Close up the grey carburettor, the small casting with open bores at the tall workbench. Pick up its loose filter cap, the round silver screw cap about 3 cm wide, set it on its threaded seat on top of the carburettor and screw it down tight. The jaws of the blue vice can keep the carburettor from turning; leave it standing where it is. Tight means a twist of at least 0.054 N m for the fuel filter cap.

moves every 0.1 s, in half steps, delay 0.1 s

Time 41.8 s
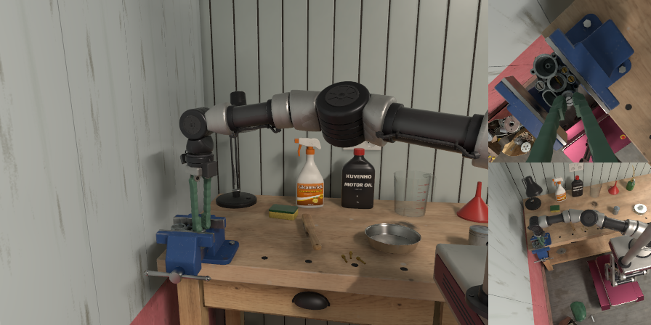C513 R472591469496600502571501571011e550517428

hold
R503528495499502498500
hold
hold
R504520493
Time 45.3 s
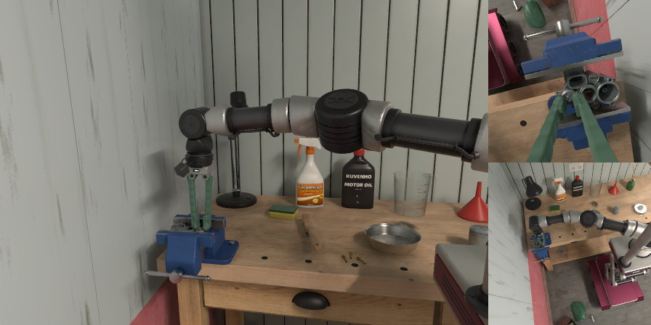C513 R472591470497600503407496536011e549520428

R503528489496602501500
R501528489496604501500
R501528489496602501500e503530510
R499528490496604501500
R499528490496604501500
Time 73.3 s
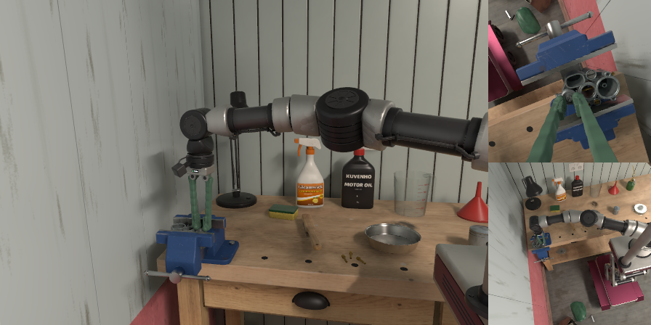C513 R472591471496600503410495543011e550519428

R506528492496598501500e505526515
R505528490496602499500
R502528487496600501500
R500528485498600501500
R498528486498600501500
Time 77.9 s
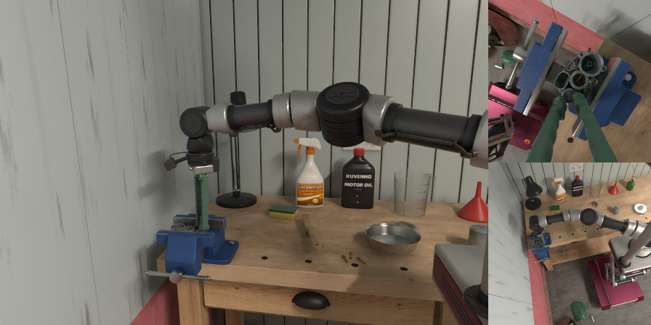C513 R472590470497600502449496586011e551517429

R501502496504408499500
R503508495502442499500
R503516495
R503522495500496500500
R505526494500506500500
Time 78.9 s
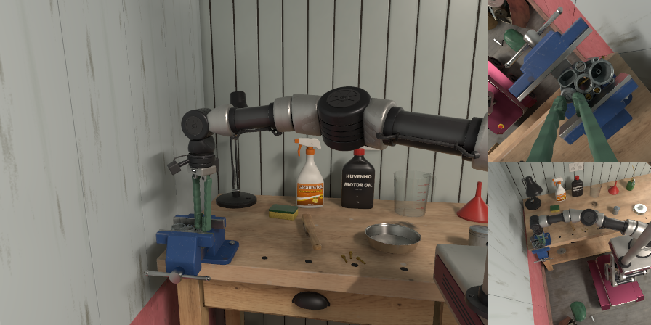C513 R473591471496600503437496577010e551519430

R500528485498602501500
R498528486498600501500
R497528489498594501500e500528506
R497528490498560501500
hold
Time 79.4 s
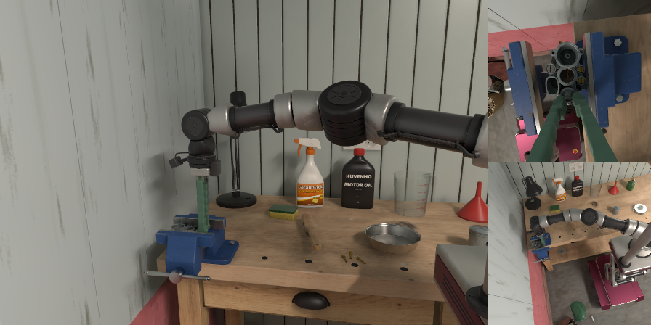C513 R473591469497600502522498597010e551516430

R498528494499506498500
hold
hold
R501520496
R503510495
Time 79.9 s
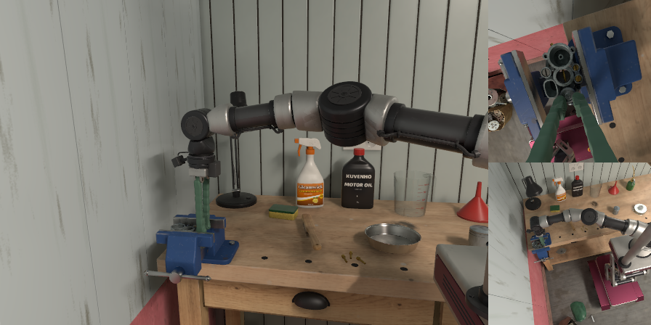C513 R473591469497600502532499595010e551517430

R503502495
R503494495500494500500
R501492496502460499500
R499492498504422499500
R499496498504406499500
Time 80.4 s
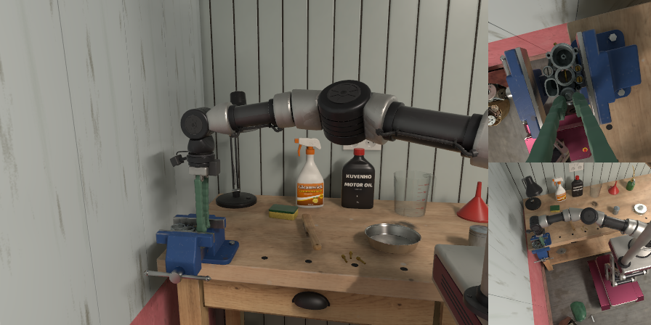C513 R473590469497600502519499598011e552516430

R500498500504402499500
R502498501504400499500
R502498499504400499500
R501500498504400499500
R501502498504406499500
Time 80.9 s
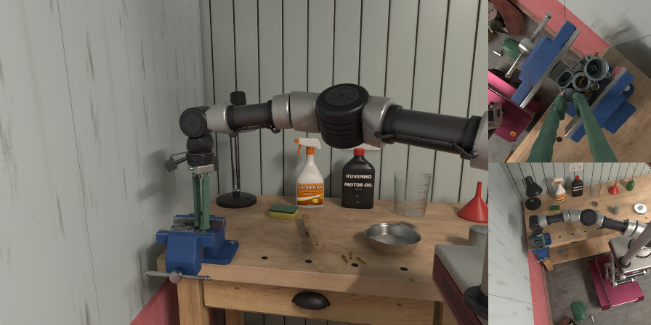C513 R472590470497600502434496575011e550517429

R501508496502442499500
R503516495
R505522494
R505528494500508500500
R505528494500542500500
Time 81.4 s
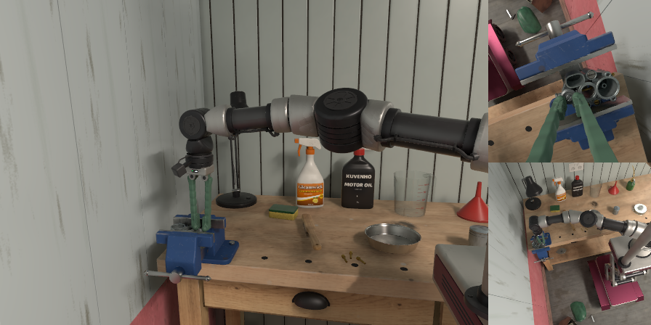C513 R472591471496600502408496539011e549519428

R506528492498578499500e508526512
R505528490496596501500e507526517
R505530488496602501500
R504530484496602501500
R502528485496600499500
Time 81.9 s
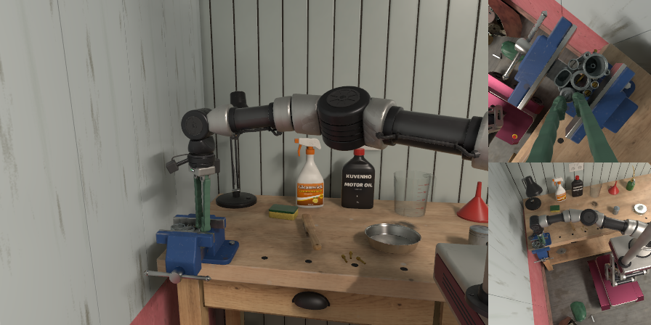C513 R473591471496600502453496588010e551519429

R500528485496600501500
R498528486498594501500
R497520490498562499500
R498510492
R498502494
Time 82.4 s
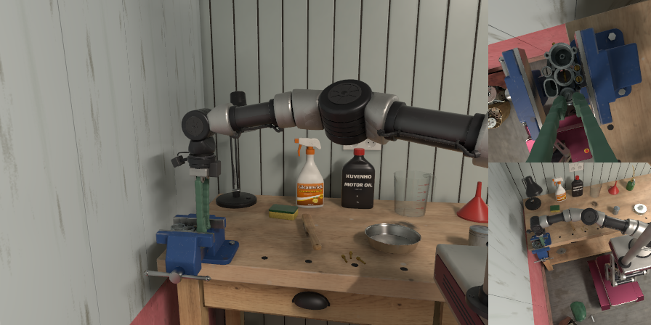C513 R473591469497600502531499595011e551516429

R502494493502496499500
R503492495502460499500
R502492499502422499500
R502496501504404499500e502528508
R502498501504400499500
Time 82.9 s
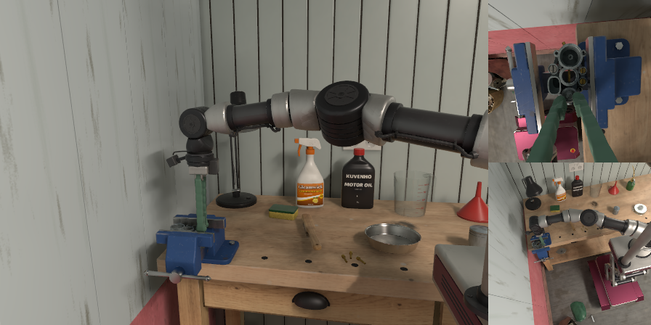C513 R472590469497600502502498600011e550517428

R504498499504402499500
R503500497504400499500
R501498498504400499500
R501502498504408499500
R501508496502444499500
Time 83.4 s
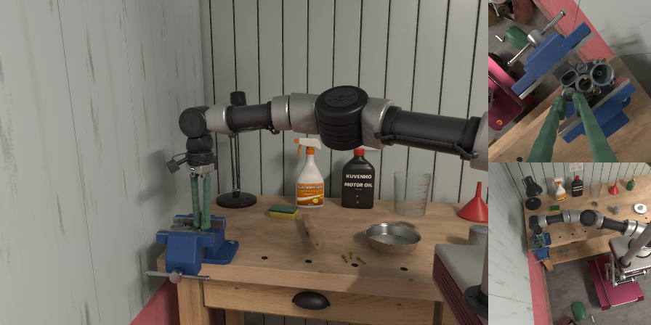C513 R472590471497600502420496560011e550519428

R503516495500478500500
R504522493
R506526492500508500500
R506528492500542500500
R508528491498578501500
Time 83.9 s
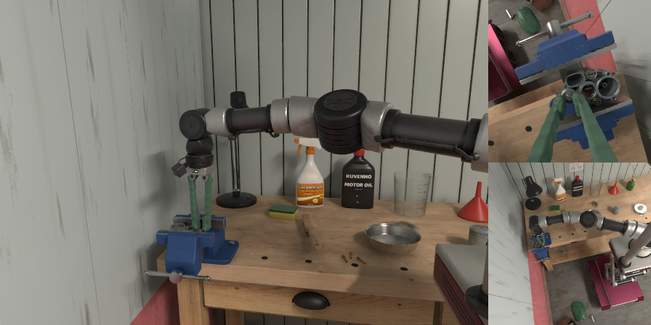C513 R472591471496600502409496540011e549520428

R507528488496598501500
R504528486496602499500e507528508
R502528485496600499500
R499528484496602501500
R498528486498602501500
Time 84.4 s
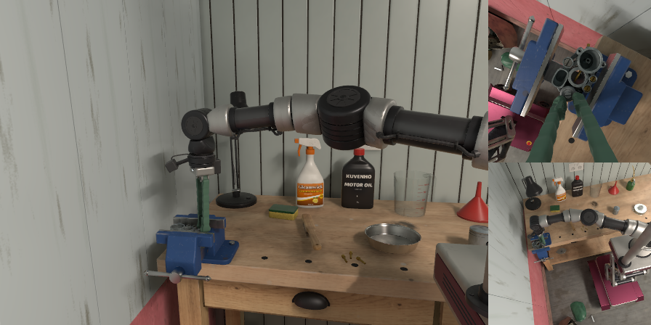C513 R473591470497600502469497595010e551518429

R498528488498594501500
R497528490498560501500
R498528494498522499500
R499528496499506498500
hold
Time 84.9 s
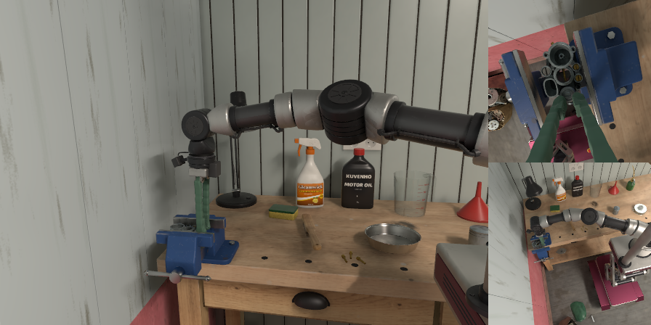C513 R473591469497600502531499595010e551516429

hold
R501520496
R503510495
R503502495
R503494495500496500500
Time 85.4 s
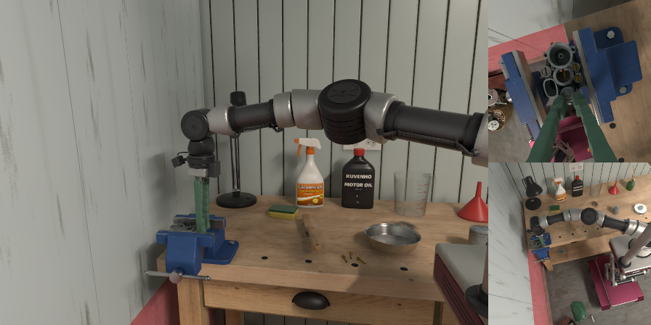C513 R473591469497600502531499595010e552515430

R501490496502462499500
R499492498504426499500
R498496499504408499500
R500498500504404499500
R502498499504404499500
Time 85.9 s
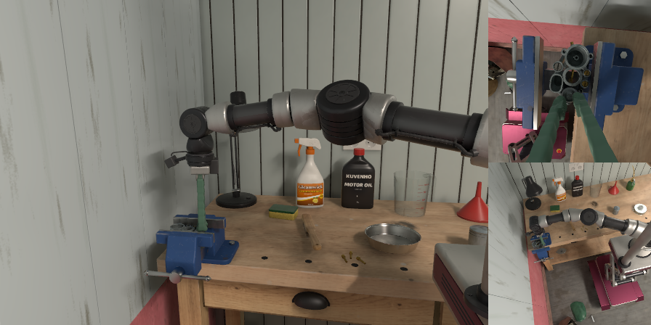C513 R472590469497600502486497599011e551516429

R502498499504406499500
R501500498503404497500
R501502498503410497500
R503510495502442499500
R505516494
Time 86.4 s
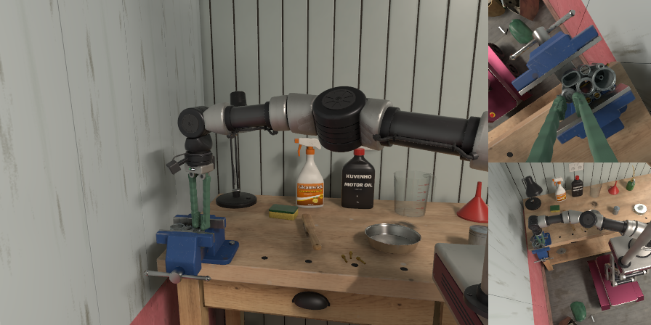C513 R471590470497600502415497552011e548519426

R505520496
R503526497500506500500
R505528494500540500500e498540507
R506528494498578501500e505530515
R505528490496596501500e507524517
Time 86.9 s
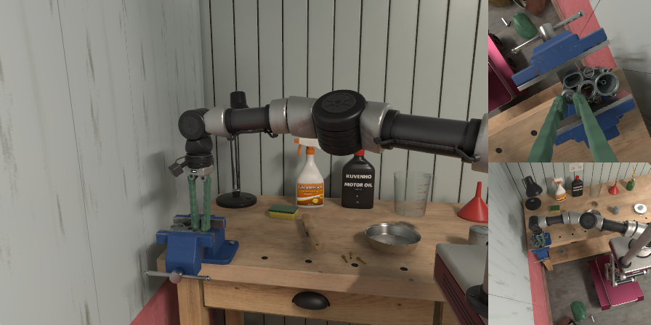C513 R472591471496600503421496561011e548521427

R503528489498598501500
R502528487498598501500
R500528487496598501500
R498528488496600501500
R497528489498592501500
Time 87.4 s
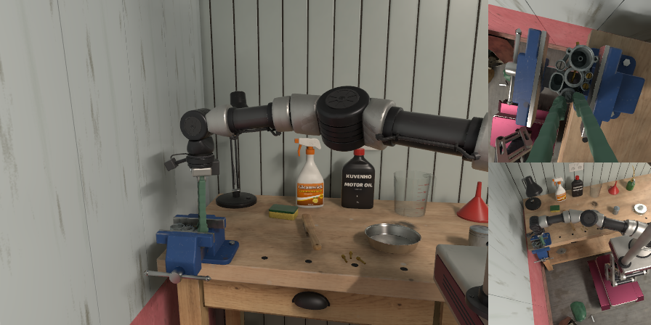C513 R472591470497600502491498600011e550518428

R497528490498558499500
R498528492499522498500
hold
R500528494500502500500
hold
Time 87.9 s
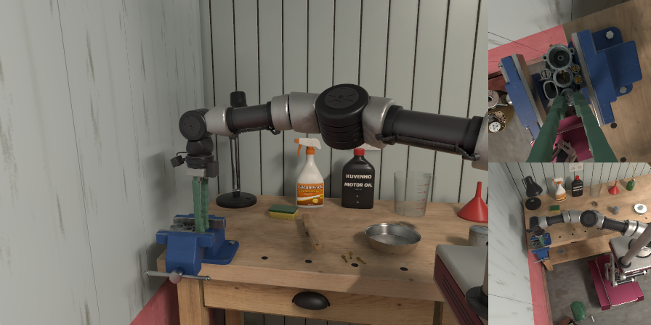C513 R472591469497600502534499594011e550518428

hold
R502520493
R505512494
R505502494
R505494494499494498500
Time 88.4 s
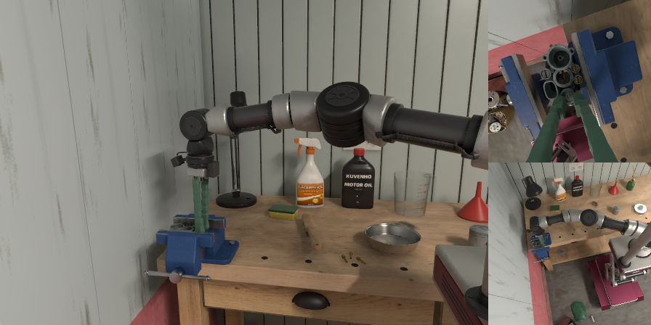C513 R472591469497600502534499594011e551517429

R503492495502460499500
R501492496504426499500
R501494498504408499500
R501498498504402499500
R502500499504404499500
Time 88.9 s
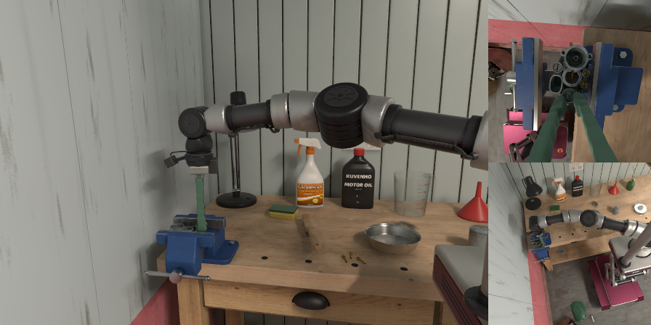C513 R472590469497600502479497598011e550517428

R504500499504402499500
R503500495504402499500
R503500495504410499500
R503502495502442499500
R503506495
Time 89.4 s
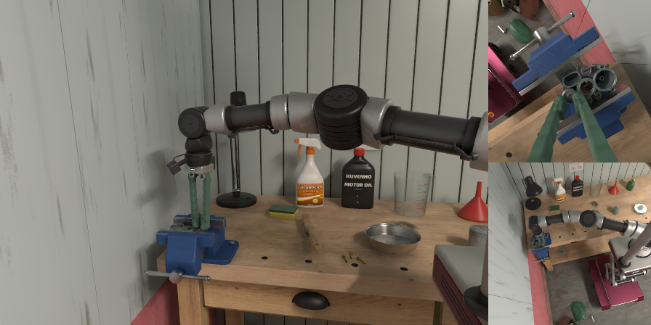C513 R471590470497600503414496551011e549518427

R505510494
R505512494500500500500
R505520494
R505528494500508500500e502536512
R506530494499542498500e505534511
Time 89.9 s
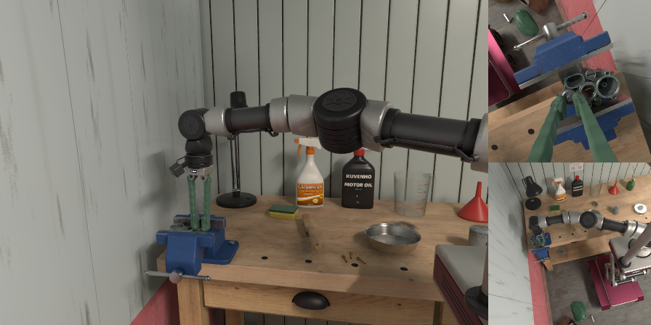C513 R471591470496600503410495544011e548520427

R506530492498578499500e504528507
R506528492496594499500
R506528494496596499500
R506528494496598499500
R506528492496602499500
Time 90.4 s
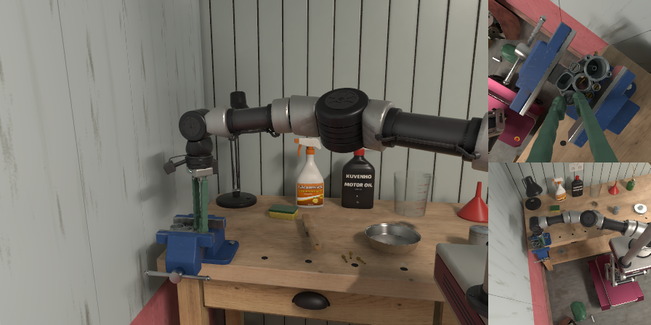C513 R471592470496600503455496589012e549519428

R506528492496602499500
R506528494494592500500
R505528496496560499500
hold
R503530495499506498500
